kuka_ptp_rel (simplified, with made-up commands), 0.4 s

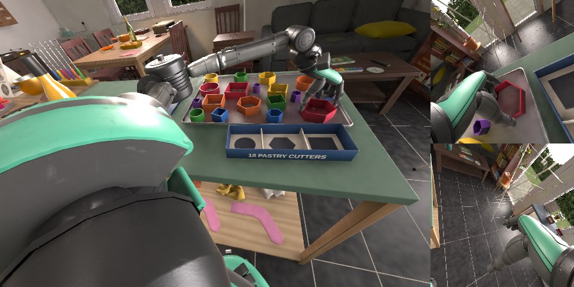R joints 133 56 -70 96 -90 108 -141, 461 -259 366, -1 0 -100, 100 0 -1, 96, tips 15 -12 123, 21 106 124, 4 106 125, -13 107 122, -28 104 102. L joints 94 63 -80 90 91 -59 -5, 602 278 40, -1 -1 -100, -85 52 1, 61, tips 15 6 124, 15 -97 125, 6 -43 74, -10 -40 66, -21 -39 59. Torso joints 207. Base. Head 57 40. Camera 119 71 353, 30 64 -70, 83 -54 -14

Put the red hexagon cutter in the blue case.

L: PTP_REL {A1 0.36, A2 -0.08, A3 0.30, A4 -0.13, A5 0.14, A6 -0.61, A7 0.00}
L: GRIP(43.5)
L: SET_thumb({thumb_x -0.1, thumb_y -6.4, thumb_z 0.2})
L: SET_index({index_x -0.1, index_y 5.0, index_z 0.3})
L: SET_middle({middle_x 0.0, middle_y -0.1, middle_z -4.4})
L: SET_ring({ring_x 0.1, ring_y 0.1, ring_z -4.3})
L: SET_little({little_x 1.4, little_y -1.0, little_z -5.6})
